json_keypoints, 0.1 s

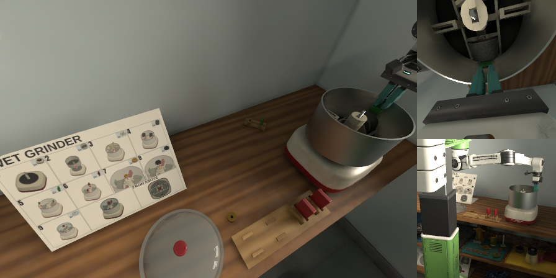R 507 -565 1057, -1 -2 -100, 98 -22 -1, 11. Base. Camera 503 147 1401, 51 -41 -75, -63 -78 0
{"arm": {"points": [508.5, -562.8, 1177.3, 492.0, -561.4, 1057.5, 522.8, -568.2, 1057.3]}, "base": [0.0, 0.0, 0.000]}

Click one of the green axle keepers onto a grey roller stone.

{"arm": {"points": [507.7, -565.8, 1171.1, 491.0, -565.5, 1051.2, 522.1, -572.5, 1051.1]}, "base": [0.0, -0.1, 0.000]}
